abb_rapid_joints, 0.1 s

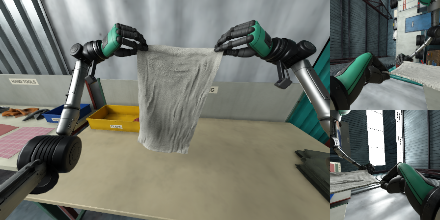R joints 75 33 -23 71 141 -75 -102, 543 -126 1395, 45 88 -17, -64 45 62, 0, tips 14 39 125, 19 51 126, 4 50 126, -13 47 122, -28 49 109. L joints 72 20 -5 70 122 -84 -95, 543 122 1398, 44 -88 -16, 66 44 -61, 0, tips 13 -35 126, 17 -51 125, 5 -49 125, -13 -47 121, -28 -49 109. Torso joints 305. Base. Head 6 24. Camera 122 9 1389, 88 9 -47, 10 -100 -1
T_ROB_R: MoveAbsJ [75.2,33.3,-23.4,70.7,140.8,-74.9,-101.7], vmax, fine, tool0;
T_ROB_R: g_MoveTo 0.0;
T_ROB_R: Set_thumb [13.8,38.8,125.1];
T_ROB_R: Set_index [19.0,51.3,125.8];
T_ROB_R: Set_middle [4.1,49.7,126.2];
T_ROB_R: Set_ring [-12.6,46.9,121.8];
T_ROB_R: Set_little [-28.1,49.1,109.3];
T_ROB_L: MoveAbsJ [72.3,20.2,-5.2,70.0,122.0,-83.8,-94.9], vmax, fine, tool0;
T_ROB_L: g_MoveTo 0.0;
T_ROB_L: Set_thumb [13.0,-35.4,125.9];
T_ROB_L: Set_index [17.0,-50.7,125.4];
T_ROB_L: Set_middle [4.6,-49.0,125.5];
T_ROB_L: Set_ring [-13.0,-47.2,121.1];
T_ROB_L: Set_little [-28.1,-49.4,109.1];
Set_torso [305.3];
Set_base [0.0,0.0,0.0];
Set_head [5.6,24.1];

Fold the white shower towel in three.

T_ROB_R: MoveAbsJ [75.2,33.3,-23.4,70.8,140.8,-74.8,-101.7], vmax, fine, tool0;
T_ROB_R: Set_thumb [17.5,63.1,115.4];
T_ROB_R: Set_index [19.4,36.9,119.8];
T_ROB_R: Set_middle [4.7,42.8,122.6];
T_ROB_R: Set_ring [-12.6,47.6,121.8];
T_ROB_R: Set_little [-28.0,49.4,109.3];
T_ROB_L: Set_thumb [17.4,-62.7,115.7];
T_ROB_L: Set_index [19.2,-36.7,120.1];
T_ROB_L: Set_middle [4.6,-44.6,123.2];
T_ROB_L: Set_ring [-13.0,-47.1,121.1];
T_ROB_L: Set_little [-28.0,-49.4,109.1];
Set_base [0.1,0.0,0.0];
